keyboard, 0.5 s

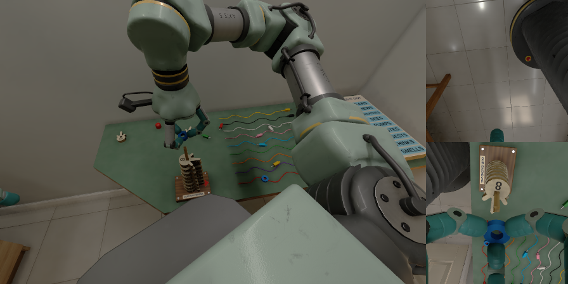R -72 317 278, 0 100 0, 26 0 96, 19, tips 0 -19 132, 15 8 132, -15 8 132. L -380 258 54, 0 100 0, 83 0 56, 142, tips 0 82 147, 71 -41 147, -71 -41 147. Base. Head -34 50. Camera 598, 0 77 64, 100 0 0

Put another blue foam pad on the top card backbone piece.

R> f23 s2 x15
